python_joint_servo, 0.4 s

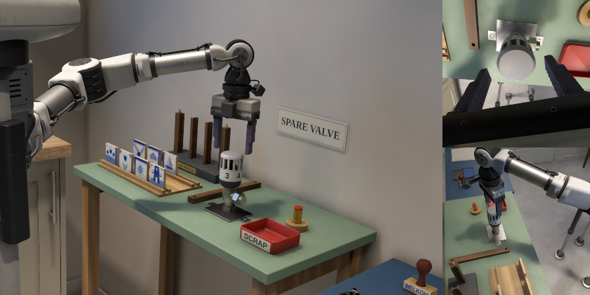R joints -21 103 81 78 -101 -101 122, 785 -196 176, -1 -1 -100, -4 -100 1, 76. Torso joints 606. Camera -400 -751 521, 87 43 -26, 46 -89 6
arm.servo_j([-0.363, 1.794, 1.410, 1.370, -1.770, -1.766, 2.133])
arm.gripper.move(0.076)
torso.move(0.606)

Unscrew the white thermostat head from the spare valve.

arm.servo_j([-0.377, 1.705, 1.427, 1.424, -1.691, -1.729, 2.791])
torso.move(0.607)
